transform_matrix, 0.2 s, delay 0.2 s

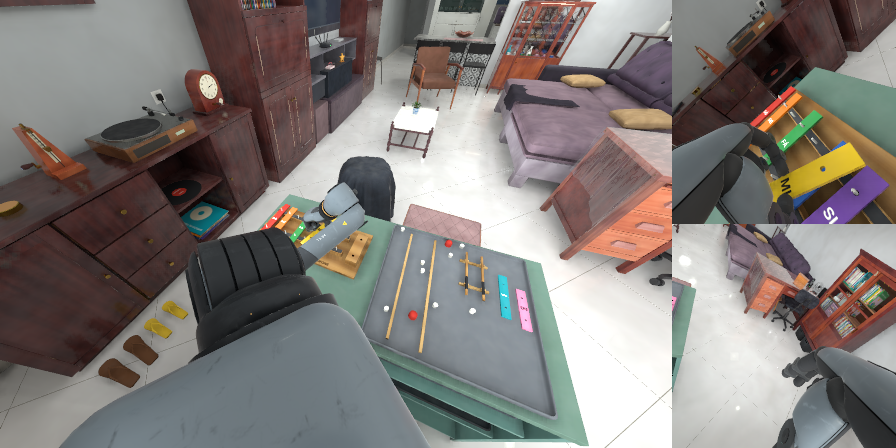R 336 -501 471, 0 0 -100, 100 0 0, 96, tips 17 -13 122, 29 106 123, 6 107 125, -18 107 121. L 290 580 82, 2 -6 -100, 54 -84 6, 10, tips 17 -27 108, 25 -63 109, 6 -45 63, -14 -43 57. Base. Head 62 46. Camera 88 71 682, 33 61 -72, 88 -47 0
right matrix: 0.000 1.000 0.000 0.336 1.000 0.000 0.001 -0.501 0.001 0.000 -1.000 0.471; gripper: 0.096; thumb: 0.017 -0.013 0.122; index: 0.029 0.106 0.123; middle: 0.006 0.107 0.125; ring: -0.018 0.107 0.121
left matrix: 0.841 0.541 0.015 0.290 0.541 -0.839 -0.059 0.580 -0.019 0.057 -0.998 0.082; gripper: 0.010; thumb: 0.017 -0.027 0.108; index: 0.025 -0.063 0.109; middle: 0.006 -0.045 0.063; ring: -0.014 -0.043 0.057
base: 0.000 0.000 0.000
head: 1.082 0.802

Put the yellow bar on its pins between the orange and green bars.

right matrix: 0.000 1.000 0.000 0.336 1.000 0.000 0.000 -0.502 0.000 0.000 -1.000 0.470
left matrix: 0.722 0.692 0.019 0.240 0.691 -0.720 -0.057 0.663 -0.026 0.054 -0.998 0.085; gripper: 0.000; thumb: 0.017 -0.033 0.106; index: 0.024 -0.057 0.106; ring: -0.013 -0.043 0.056
